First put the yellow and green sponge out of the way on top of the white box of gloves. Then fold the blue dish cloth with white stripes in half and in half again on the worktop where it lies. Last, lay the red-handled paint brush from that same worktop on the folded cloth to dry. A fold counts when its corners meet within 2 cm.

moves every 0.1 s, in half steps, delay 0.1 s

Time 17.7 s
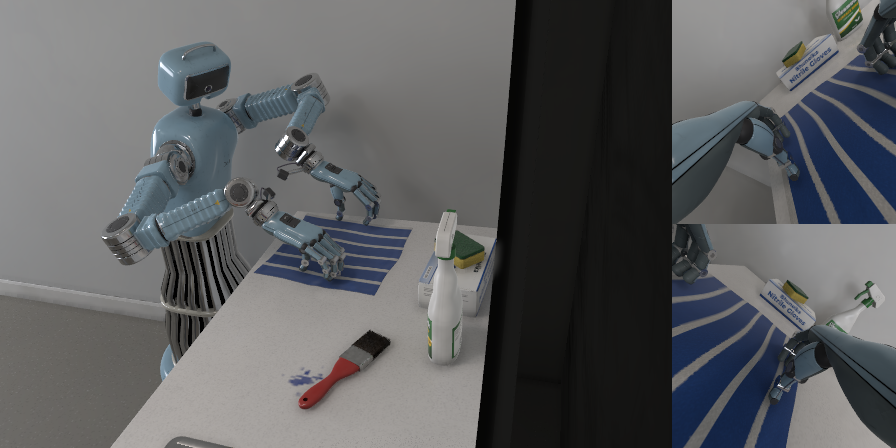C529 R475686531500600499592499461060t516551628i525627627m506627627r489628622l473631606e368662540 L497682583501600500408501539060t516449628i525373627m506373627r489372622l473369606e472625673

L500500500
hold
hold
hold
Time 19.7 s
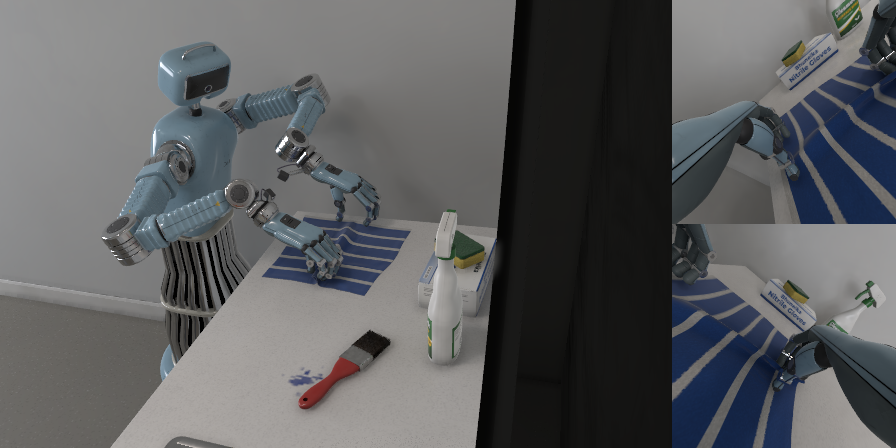C529 R475686531501600499592499461023t516571627i525611627m506609627r489611622l472613606e368662540 L497682583501600499408501539060t516449628i525373627m506373627r489372622l473369606e472625673

Rt500503499i500495500m500495500r500495500l500495500
Ri500495500m500495500r500495500l500495500
Ri500495500m500495500r500495500l500495500
Ri500495500m500495500r500495500l500495500 L501500501
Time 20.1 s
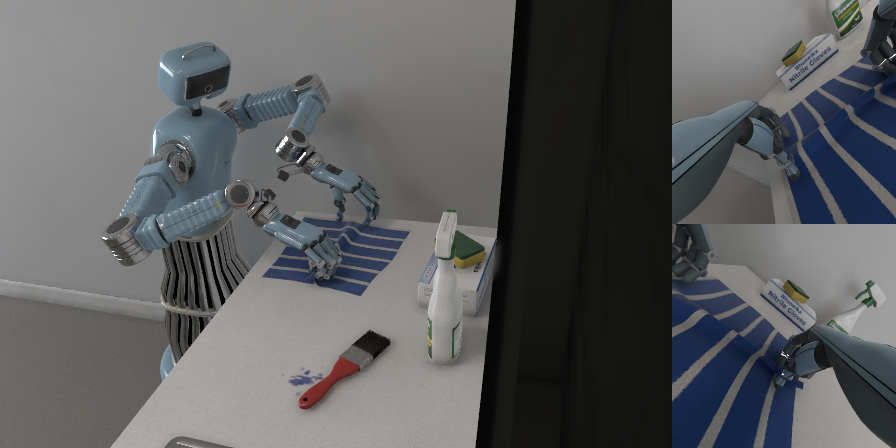C529 R475686531501600499592499461013t517574626i525605627m506603627r489605622l472607606e368662540 L497682583501600500408501539060t516449628i525373627m506373627r489372622l473369606e472625673

Rt499497501m500495500r500495500l500495500
Rt499494501i500496500m500495500r500495500l500495500
Ri500496501m500495500r500495500l500495500
Ri500496500m500496500r500495500l500495500
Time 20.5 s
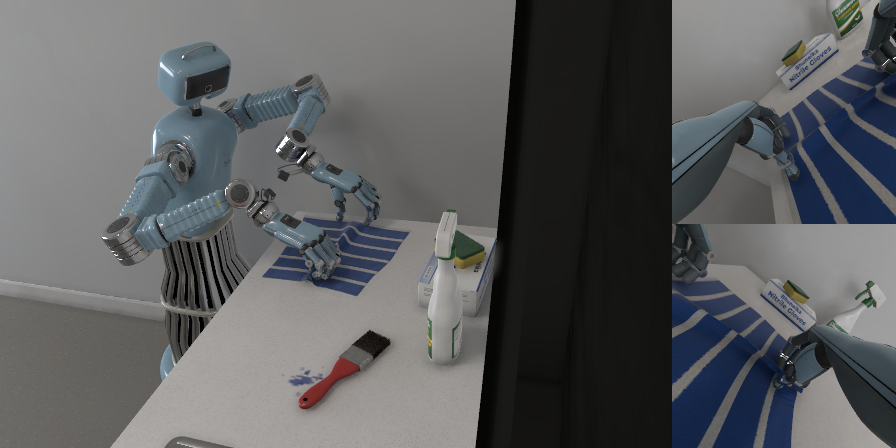C529 R475686531501600499592499461009t516573627i525600627m506597627r489598622l472601606e368662540 L497682583501600500408501539060t516449628i525373627m506373627r489372622l473369606e472625673

Ri500495500m500496500r500495500l500494500
Ri500495500m500496500r500495500l500494500
Ri500495500m500496500r500496500
Ri500495500m500496500r500497500
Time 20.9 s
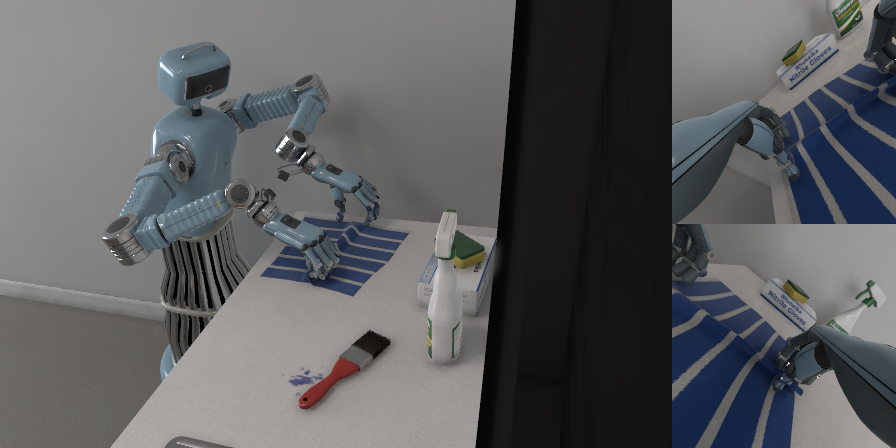C529 R475686531500600499592499461006t516570628i525594627m506592627r489592622l472594606e368662540 L497682583501600500408501539060t516449628i525373627m506373627r489372622l473369606e472625673

Rt501510498i500499500m500501500
Rt501515496i499498499m500500499
Rt502519494i498495498m500499499
Rt501515494i498494497
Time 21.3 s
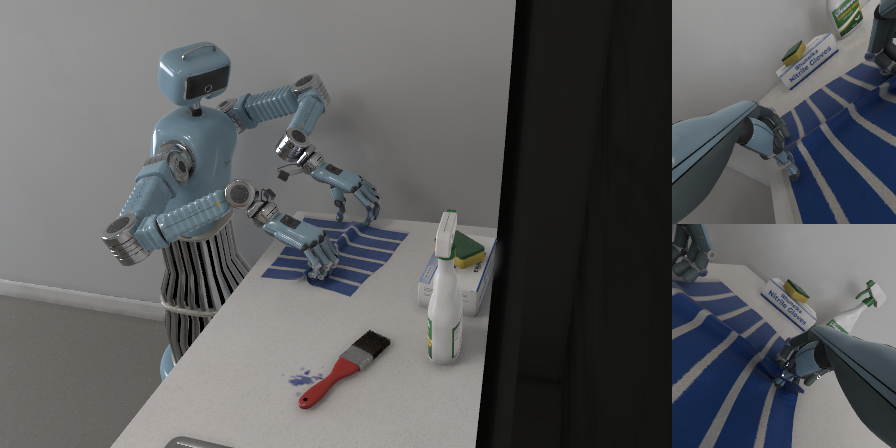C529 R475686531500600499592499461000t516578626i525592627m506592627r489590622l472593606e368662540 L497682583501600500408501539060t516449628i525373627m506373627r489372622l473369606e472625673

Rm500496499
hold
hold
hold
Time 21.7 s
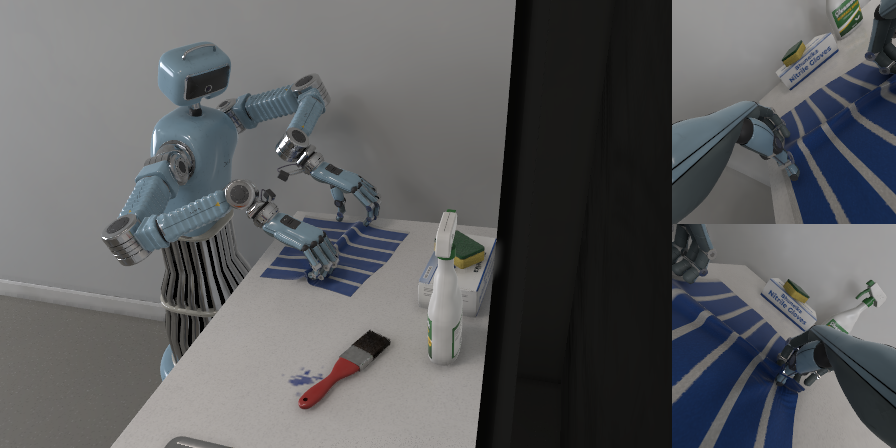C529 R475686531500600499592499461000t516579624i524592626m507592627r489590622l472593606e368662540 L497682583501600500408501539060t516449628i525373627m506373627r489372622l473369606e472625673

R500502500
hold
hold
hold
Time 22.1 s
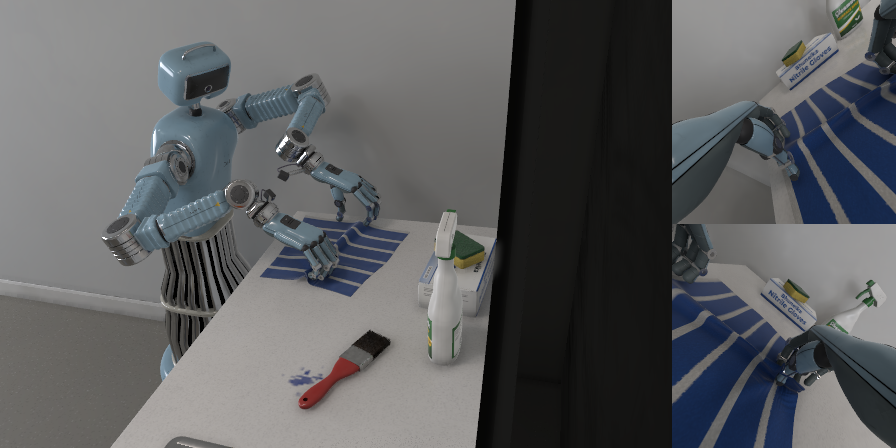C529 R475686531500600499592499461000t516579624i524593626m507592627r489590622l472593606e368662540 L497682583501600500408501539060t516449628i525373627m506373627r489372622l473369606e472625673

hold
hold
hold
L500502500
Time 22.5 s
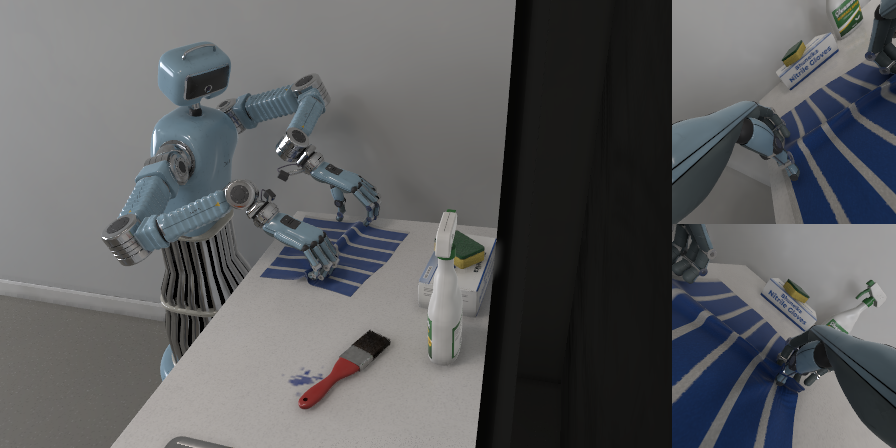C529 R475686531500600499592499461000t516579624i524593626m507592627r489590622l472593606e368662540 L497682583501600500408501539060t516449628i525373627m506373627r489372622l473369606e472625673

L500510500
L500514500
L500514500
L500512500
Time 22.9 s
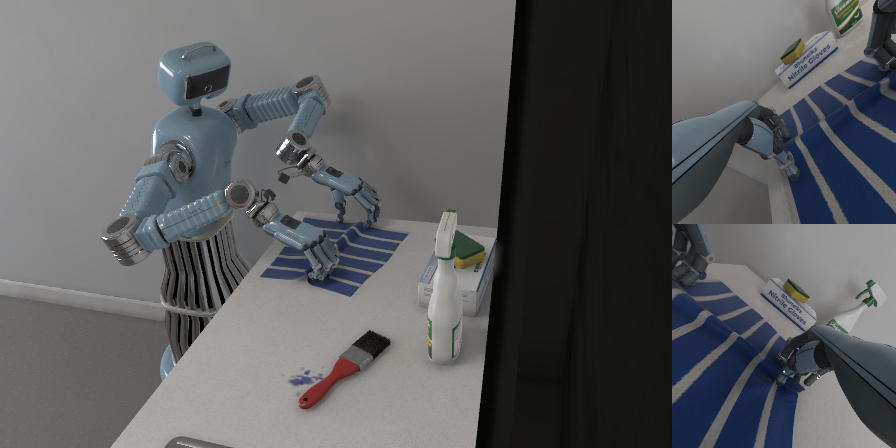C529 R475686531500600499592499461000t516579624i524593626m507592627r489590622l472593606e368662540 L497684583501600500408501539060t516449628i525373627m506373627r489372622l473369606e473626673

L500510500
hold
hold
Lt500496500i500505500m500505500r500505500l500505500
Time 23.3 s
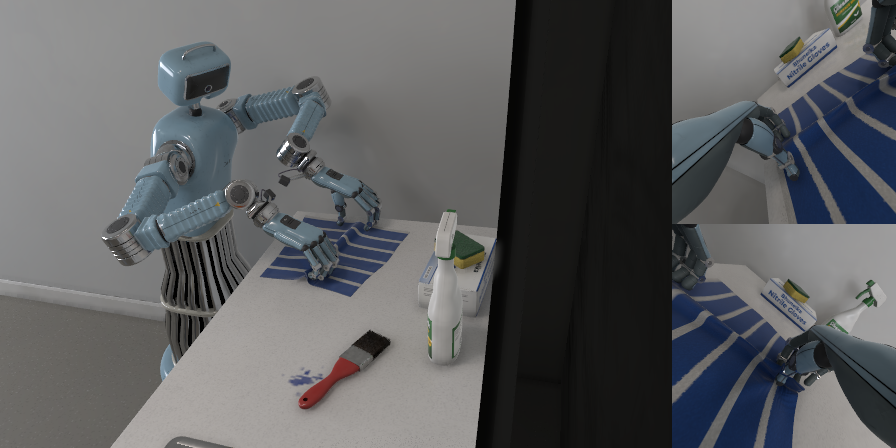C529 R475686531500600499592499461000t516579624i524593626m507592627r489590622l472593606e368662540 L497686583501600500408501539060t516449628i525373627m506373627r489372622l473369606e473627673

hold
Lt500496500i500505500m500505500r500505500l500505500
L500502500t500496500i500505500m500505500r500505500l500505500
Lt500496499i500505500m500505500r500505500l500505500
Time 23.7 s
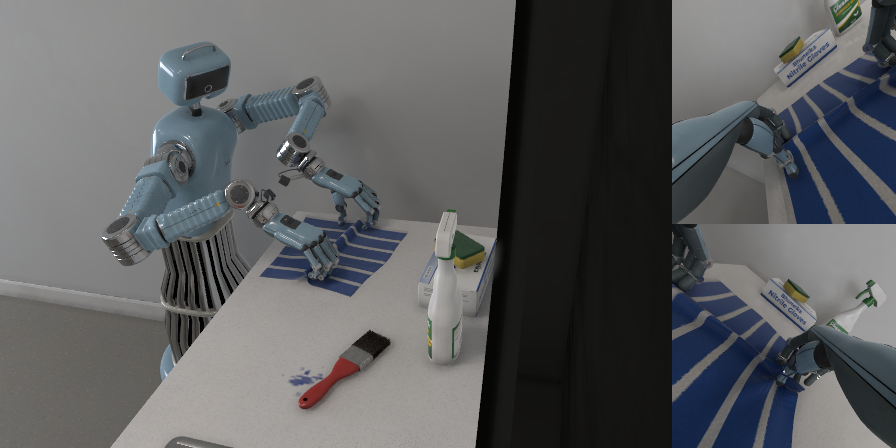C529 R475686531501600499592499461000t516579624i524593626m507592627r489590622l472593606e368662540 L497686583500600500408501539052t516446628i525378627m506378627r489377622l473374606e473627673

Li500505500m500505500r500505500l500505500
Lt500496499i500505500m500505500r500505500l500505500
Lt500495499i500505500m500505500r500505500l500505500
Lt500495499i500505500m500505500r500505500l500505500
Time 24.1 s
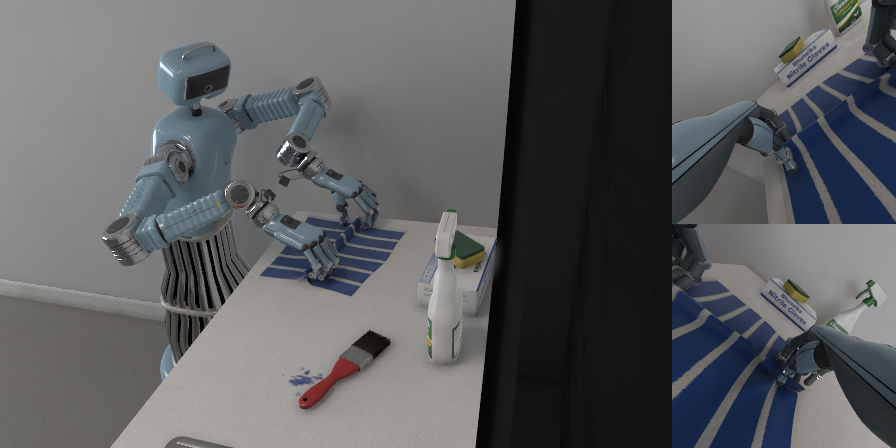C529 R475686531501600499592499461000t516579624i524593626m507592627r489590622l472593606e368662540 L497686583501600500408501539040t516440627i525384627m506384627r489383622l473381606e473627673

Lt500495499i500505500m500505500r500505500l500505500
Lt500495499i500505500m500505500r500505500l500505500
Lt500495502i500505500m500505500r500505500l500505500
Lt500495500i500505500m500505500r500505500l500505500
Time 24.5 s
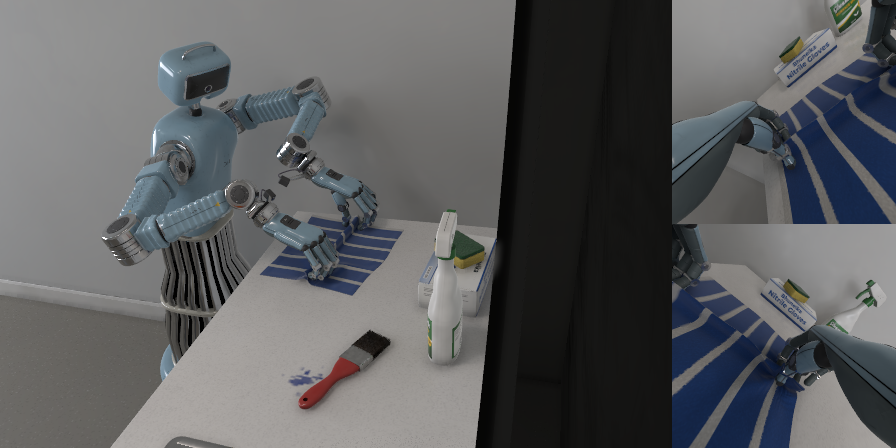C529 R475686531501600499592499461000t516579624i524593626m507592627r489590622l472593606e368662540 L497686583501600499408501539026t517433626i525390627m506391627r489390622l472387606e473627673

Lt500494499i500505500m500505500r500505500l500505500
Li500505500m500505500r500505500l500505500
Lt500497499i500505500m500505500r500505500l500505500
Li500505500m500505500r500505500l500505500
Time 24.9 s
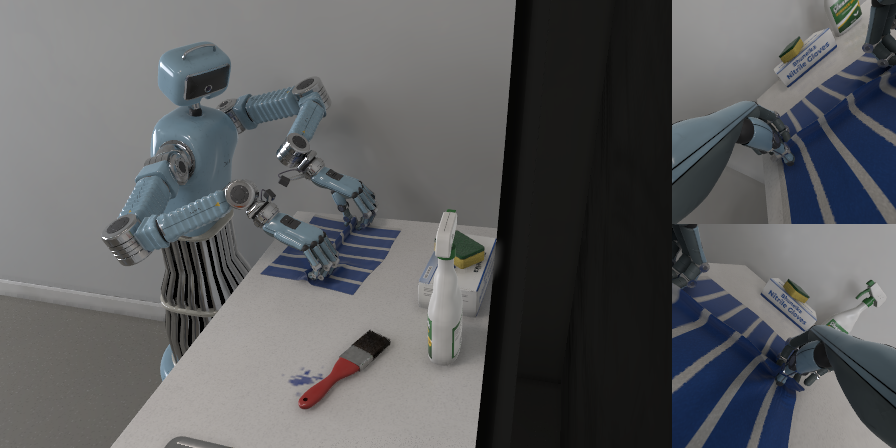C529 R475686531500600499592499461000t516579624i524593626m507592627r489590622l472593606e368662540 L497686583501600500408501539014t517427626i525396627m506397627r489396622l472394606e473627673

Li500505500m500505500r500505500l500505500
Lt499500500i500505500m500505500r500505500l500505500
Lt500495500i500505500m500505500r500505500l500505500
Li500505500m500505500r500505500l500505500
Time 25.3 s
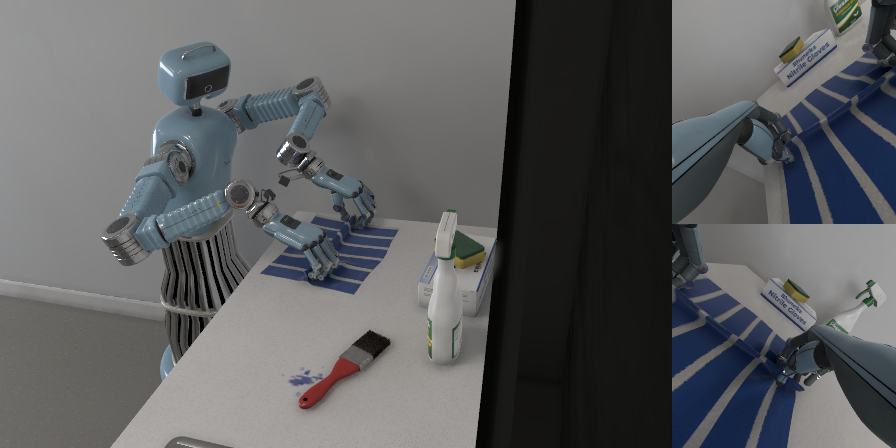C529 R475686531500600499592499461000t516579624i524593626m507592627r489590622l472593606e368662540 L497686583501600499408501539006t516425627i525402627m506403627r489402622l472400606e473627673

Lt500495499i500505500m500505500r500505500l500505500
Lt500502500i500505500m500505500r500505500l500505500
Lt500495498i500505500r500504500
Lt500496499i499501500m500500499
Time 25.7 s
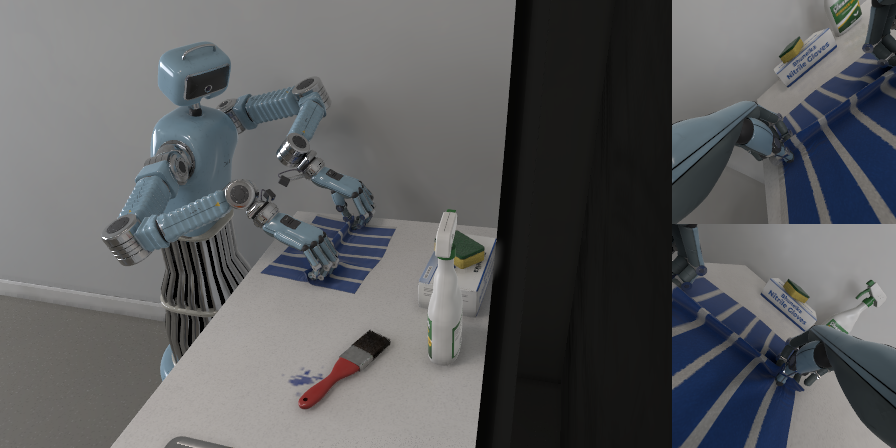C529 R475686531501600499592499461000t516579624i524593626m507592627r489590622l472593606e368662540 L497686583501600500408501539000t516423627i525407627m506408628r489408622l472406606e473627673

Lt501489497i499503499m500501499
Lt501485495i498507497m500503498
Lt501484494i498508497m500505498
Li498509497
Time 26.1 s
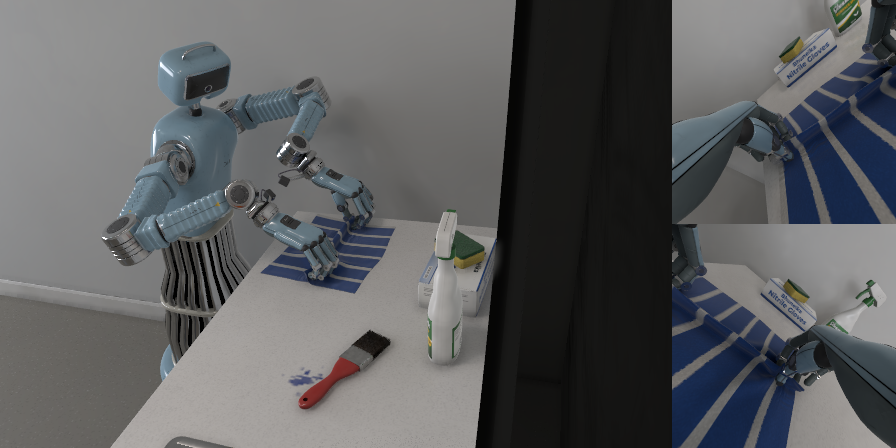C529 R475686531500600499592499461000t516579624i524593626m507592627r489590622l472593606e368662540 L497686583501600500408501539000t516420626i525407627m507407627r489410622l472407606e473627673

Lm499506498
hold
hold
hold
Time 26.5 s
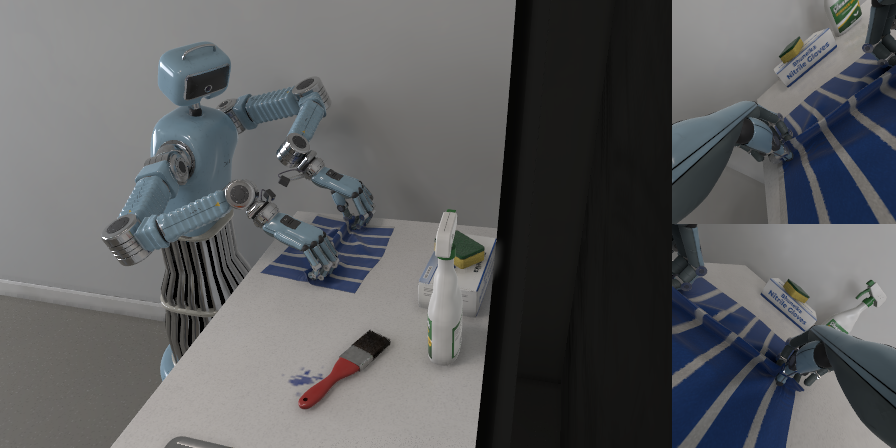C529 R475686531500600499592499461000t516579624i524593626m507592627r489590622l472593606e368662540 L497686583501600499408501539000t516420626i525407627m506406627r489410622l472407606e473627673

hold
hold
hold
hold
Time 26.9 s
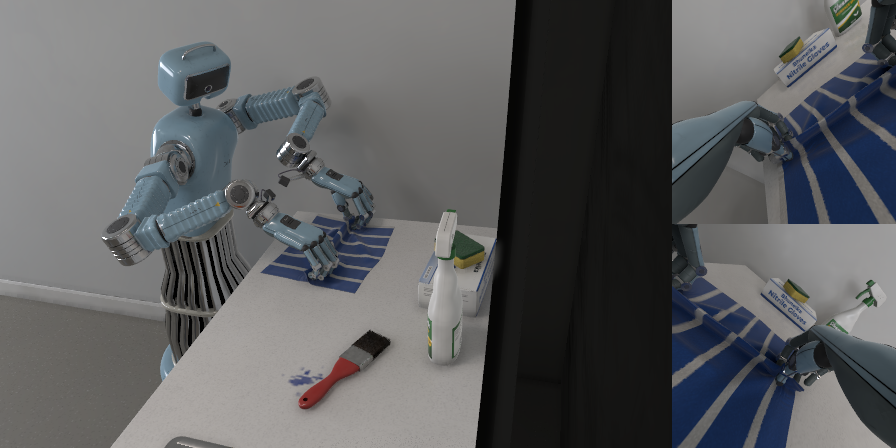C529 R475686531500600499592499461000t516579624i524593626m507592627r489590622l472593606e368662540 L497686583501600499408501539000t516420626i525407627m506406627r489410622l472407606e473627673

hold
hold
hold
hold
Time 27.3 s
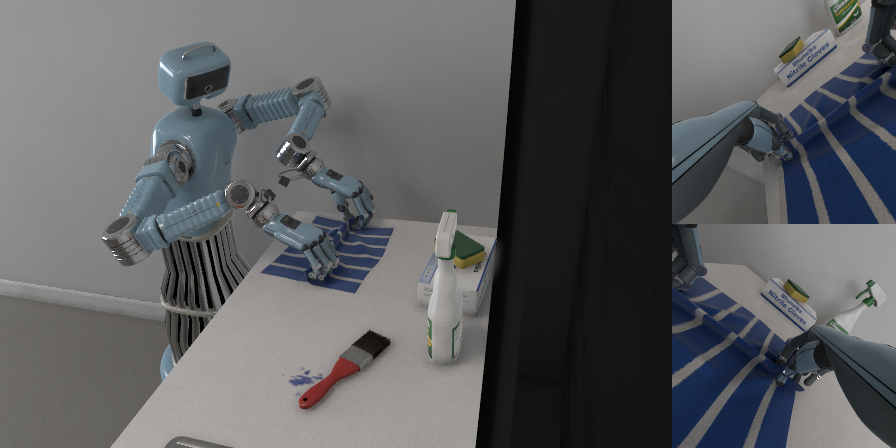C529 R475686531500600499592499461000t516579624i524593626m507592627r489590622l472593606e368662540 L497686583501600499408501539000t516420626i525407627m506406627r489410622l472407606e473627673

hold
hold
hold
hold
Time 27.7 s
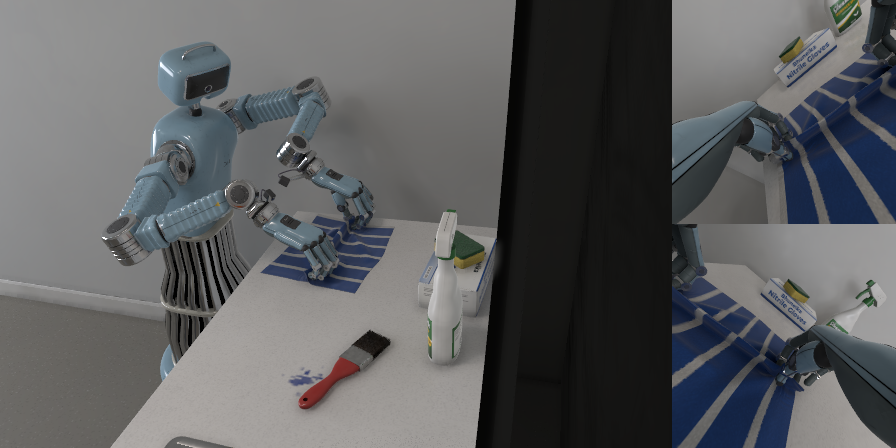C529 R475686531500600499592499461000t516579624i524593626m507592627r489590622l472593606e368662540 L497686583501600499408501539000t516420626i525407627m506406627r489410622l472407606e473627673

hold
hold
hold
hold
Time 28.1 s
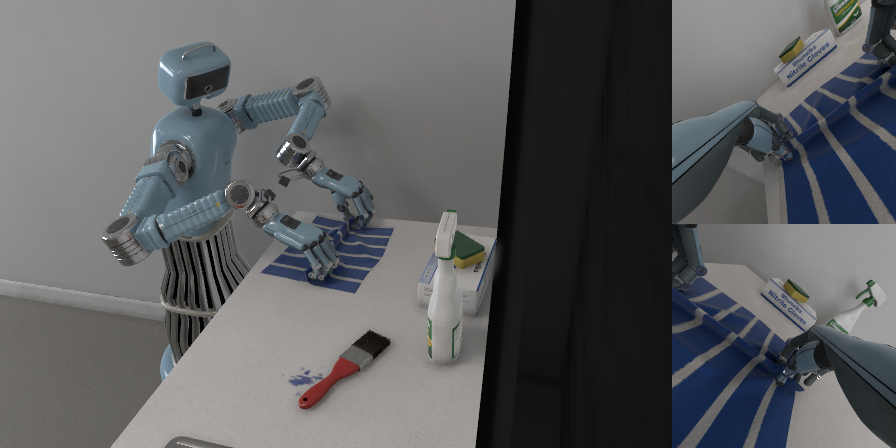C529 R475686531500600499592499461000t516579624i524593626m507592627r489590622l472593606e368662540 L497686583501600499408501539000t516420626i525407627m506406627r489410622l472407606e473627673

hold
hold
hold
L499502501
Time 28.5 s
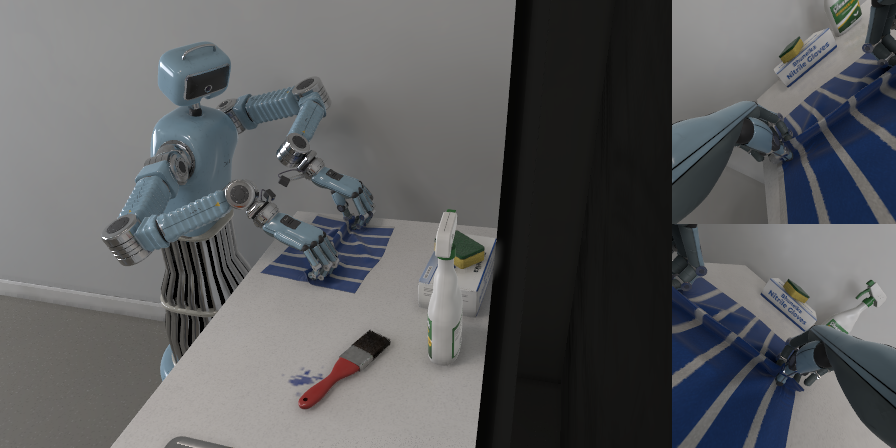C529 R475686531500600499592499461000t516579624i524593626m507592627r489590622l472593606e368662540 L497686583501600499408501539000t516420626i525407627m506406627r489410622l472407606e473627673

hold
L500502500
hold
hold
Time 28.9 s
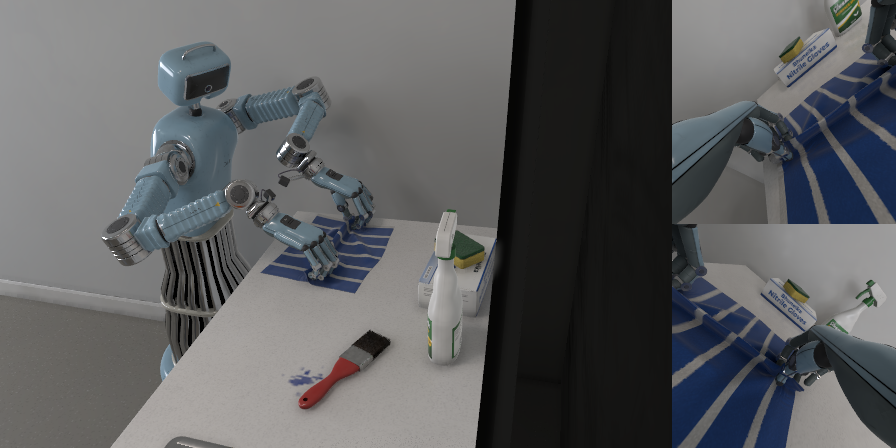C529 R475686531500600499592499461000t516579624i524593626m507592627r489590622l472593606e368662540 L497686583501600499408501539000t516420626i525407627m506406627r489410622l472407606e473627673

R500498500t501510498i499493498m500497499 L500498500
R500494500t501505500i500499500m500502500r500505501l500505500 L500494500t501491497i498503498m500501499r500496500l500496501
R500490500t501496502i500510501m500511501r500511501l499513501 L500492500t501502501i499492500m501492500r500489501l499489501
R499486501t500489501i500517501m500517500r500516500l500518500 L499490501t501508502i500486500m500486500r500486500l500484500
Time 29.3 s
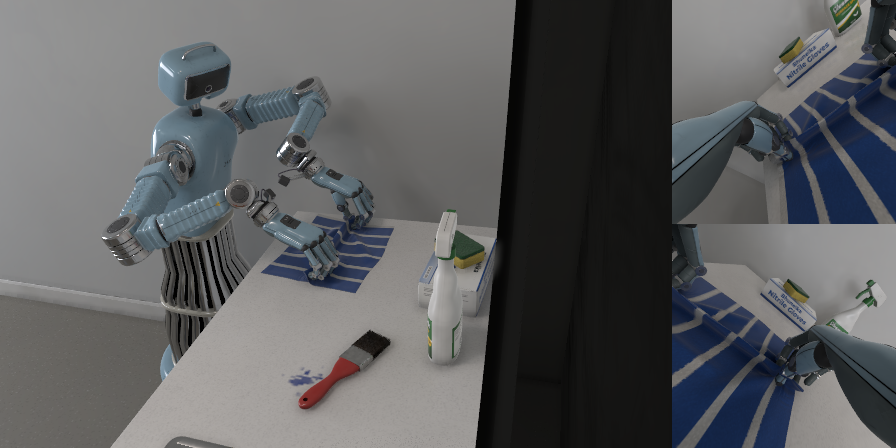C529 R475686531500600500592500461000t516579625i525593627m507594627r489592623l472595606e368662540 L497685582501600500408501539000t516419626i525406627m506406627r489408622l472405607e473627673

R496490504t500486501i500518500l500514500 L497490503t500512502i500485500m500486500r500489500l500488500
R491494505t500491500i500510500m500509500r500511499l501510499 L496494504i500490500r500490499l501491499
R489498505r500507500 L493496504i500497500m500497500
R490498504r500505500 L493498504
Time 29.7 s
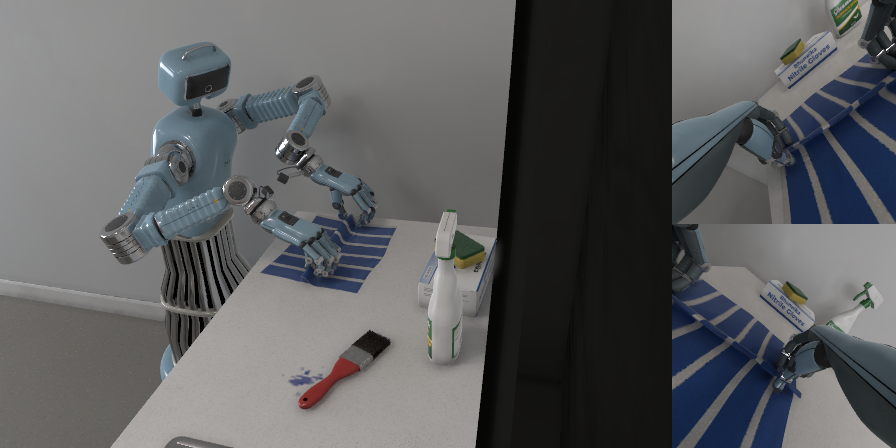C529 R474684532500600499592499461027t516567626i525611627m507610627r489609622l472613607e367661540 L496684583501600500408501539022t516429628i525391627m506391627r489393622l472390607e473626673

R491498505 L493500504
R491500505t500496498 L493500504
R494500503t500501498 Lt500501500
hold
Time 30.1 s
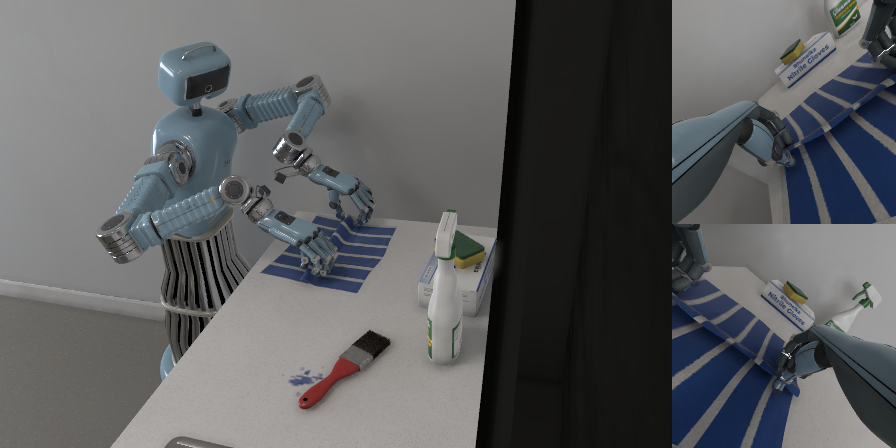C529 R472684533501600499592499461029t516566627i525611627m507611627r489612623l472614606e365660540 L495684584501600499408501539023t516431628i525391627m506391627r489390622l472388606e473626673

Rt500501500 Lt501498499
Lt501498499
hold
L499500501
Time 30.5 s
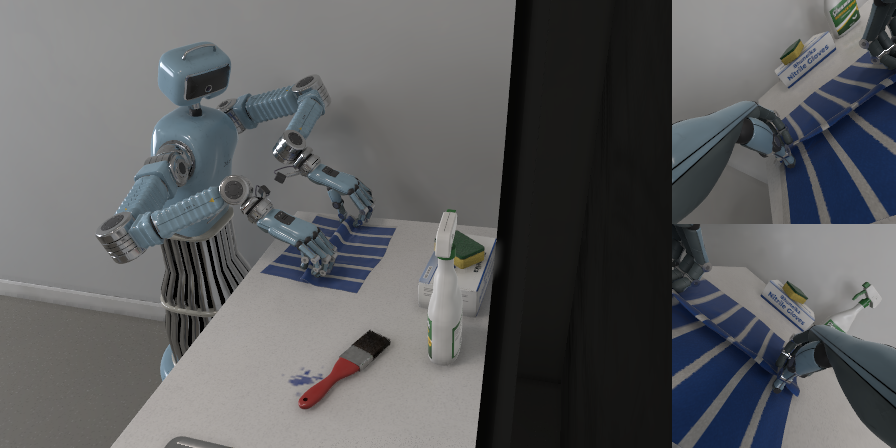C529 R472684533500600499592499461028t516567626i525611627m507611627r489612623l472614606e365660540 L495684583501600500408501539023t516431628i525391627m506391627r489390622l472388606e473626673

R499504501 L499504501
R499510501 L499510501
R500512500 L500512500
R500510500 L501510501
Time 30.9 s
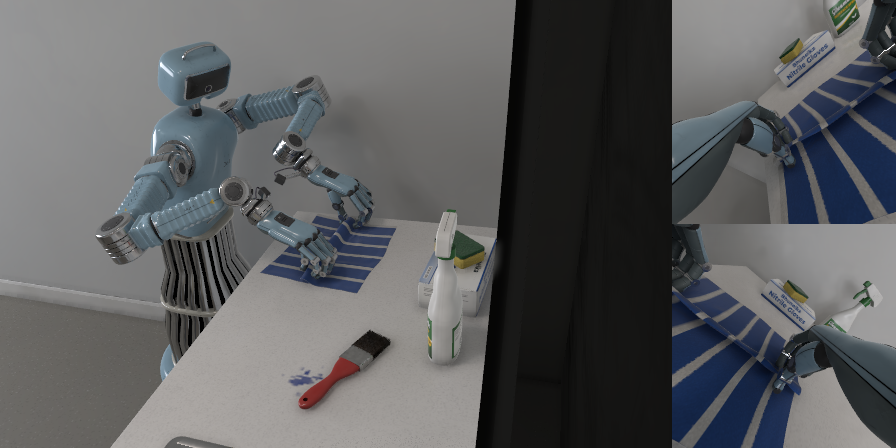C529 R472685533500600499592499461028t516567626i525611627m507611627r489612623l472614606e364661540 L495685584501600500408501539023t516431627i525391627m506391627r489390622l472388606e473626673

hold
L499504501
hold
hold
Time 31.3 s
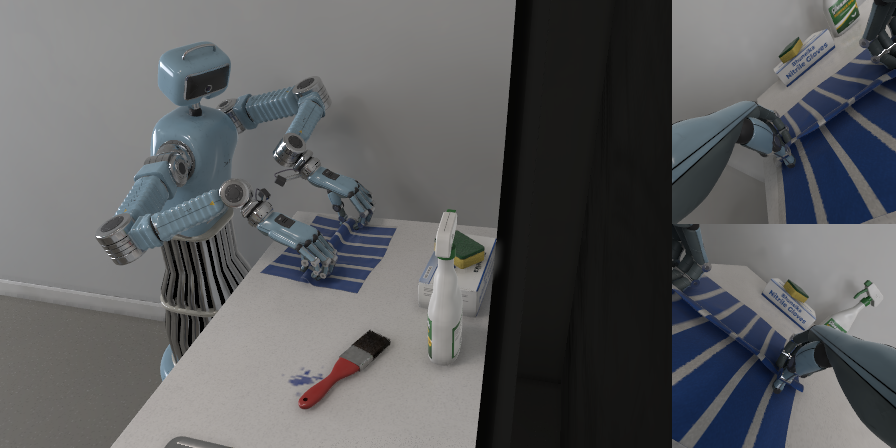C529 R472686532501600499592499461028t516567626i525611627m507611627r489612623l472614606e364661540 L495686584501600499408501539022t516430627i525391627m506391627r489390622l472388606e473627673

Rt500503502i500495501m500495500r500495500l500495500 Lt500498500i500505500m500505500r500505500l500505500
Rt500505500 Lt500496499
R499504501501500501500t500506499i500495500m500495500r500495500l500495500 Lt500496499i500505500m500505500l500505500
Rt500505499i500495500m500495500r500495500l500495500 Li500505500m500505500r500505500l500505500
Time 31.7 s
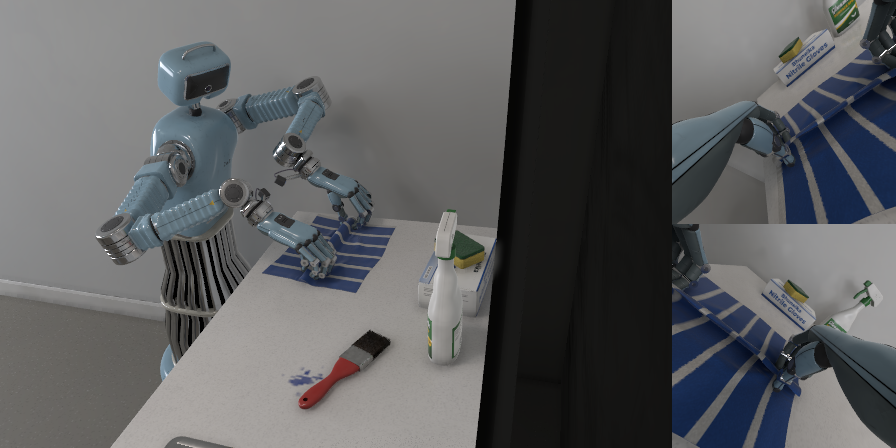C529 R472686533501600499592499461021t516570627i525607628m507607628r489608623l472610606e364661540 L494686584501600499408501539016t516428627i525395627m506395627r489394622l472393606e473627673

R500504500i500495500m500495500r500495500l500495500 Li500505500m500505500r500505500l500505500
Ri500495500m500495500r500495500l501495500 Lt500499499i500505500m500505500r500505500l500505500
Ri500495500m500495500r500495500l501495500 L501504501t500494499i500505500m500505500r500505500l500505500
Rt500503500i500495500m500495500r500495500l500495500 Lt500495499i500505500m500505500r500505500l500505500
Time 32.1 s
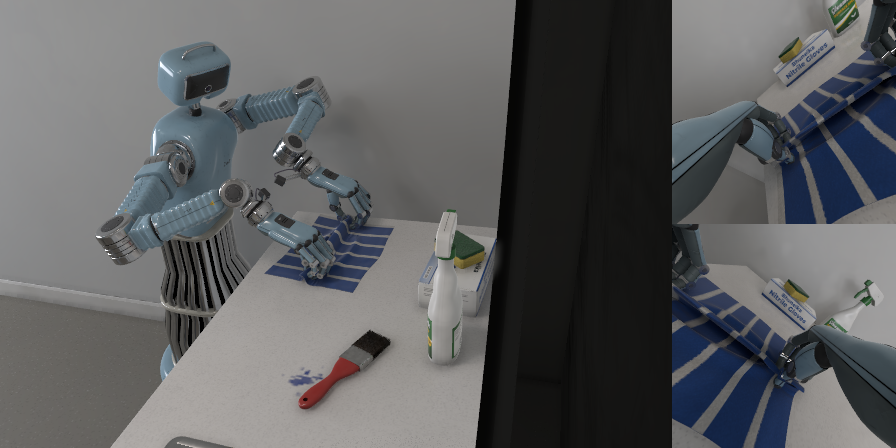C529 R472686533501600500592499461010t516575627i525602627m507601627r489602623l472604606e364661540 L494686584501600499408501539008t516425626i525401627m506401627r489400622l472398606e473627673

Rt500506499i500495500m500495500r500495500l500495500 Li500505500m500505500r500505500l500505500
Rt500504499i500495500m500495500r500495500l500495500 Lt500503500i500505500m500505500r500505500l500505500
Rt500501499i500495500m500494500r500495500l500495500 Lt500502500i500505500m500505500r500504500l500505500
Rt500502500i500495500m500494500r500495500l500495500 L500502500i500505500m500505500r500504500
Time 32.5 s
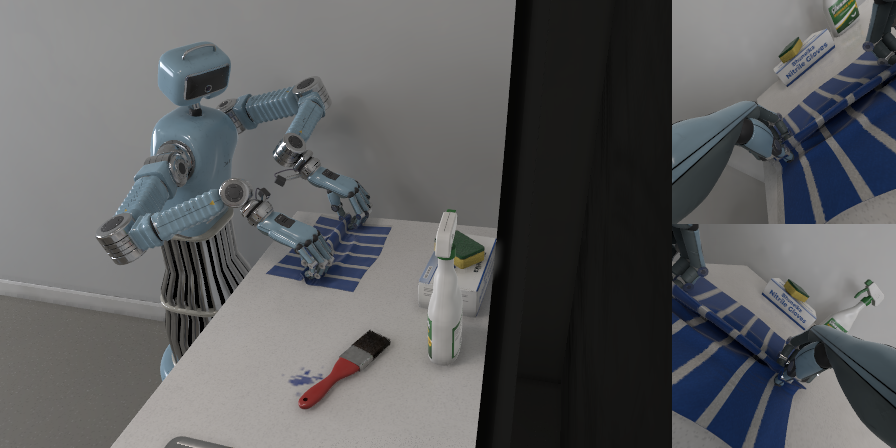C529 R472686533500600500592500461002t516578627i525596627m507596628r489596623l472598606e364661540 L495686584501600499408501539000t516423626i525406627m506406627r489406622l472404606e473627673

Rt500501500i500494500m500494500r500495500l500496500 Lt500498500i499502500m500500499r500503500
Rt500504499i499498500m499498499 Lt501492498i498503499m500501499
Rt501511496i498494498m499495498 Lt501486495i498506497m500502498
Rt502517494i498491497m499493497 Lt501486495i498507497
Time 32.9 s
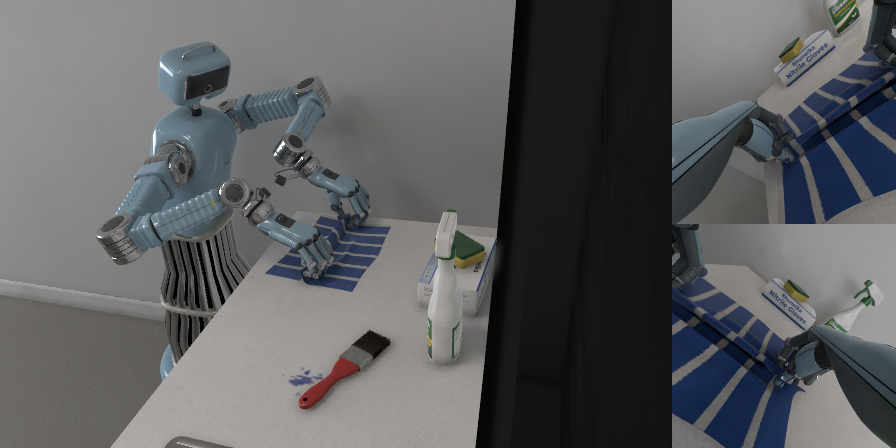C529 R472686533500600500592500461001t516576627i525593628m507593628r489590623l472593606e365661540 L495686584501600499408501539000t516423627i524408627m507407627r489410622l472407606e473627673

Rt502519493i498490496 Lt501487495
R500504500t502517494
Ri497491497 Lt501485495i498511497m499507499
hold
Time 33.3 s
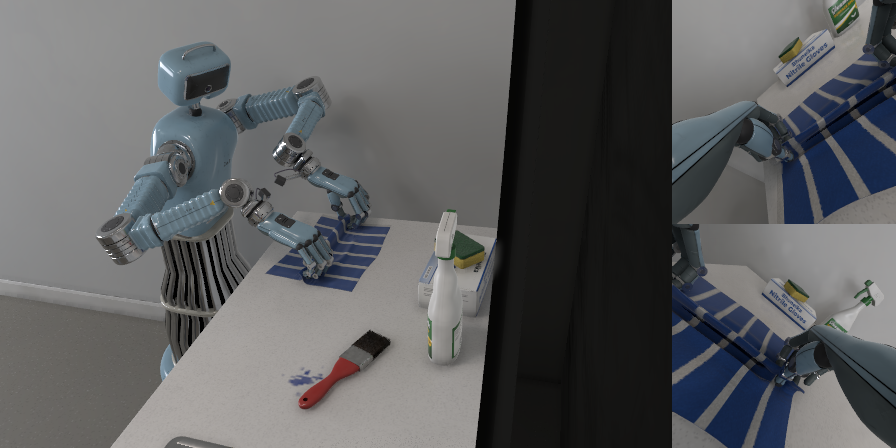C529 R472686533500600500592499461000t516578626i525592627m507593628r489590623l472593606e364661540 L494686584501600499408501539000t516422626i524407627m507407627r489410622l472407606e473627673

hold
hold
Lt502484494m500508498
Li497511496
